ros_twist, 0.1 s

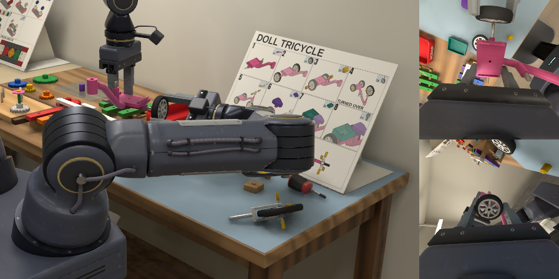R 472 39 136, -34 94 -1, -79 -29 -55, 63. L 435 139 154, 0 0 -100, -94 -34 0, 55. Base. Camera -520 -1000 618, 69 63 -36, 68 -73 3

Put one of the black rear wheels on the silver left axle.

right_twist: {linear: {x: -0.009, y: 0.020, z: 0.000}, angular: {x: 0.00, y: 0.00, z: 0.00}}
right_gripper: {position: 0.052}
left_twist: {linear: {x: 0.000, y: 0.000, z: 0.000}, angular: {x: 0.00, y: 0.00, z: 0.00}}
left_gripper: {position: 0.044}
cmd_vel: {linear: {x: 0.000, y: 0.000}, angular: {z: 0.00}}
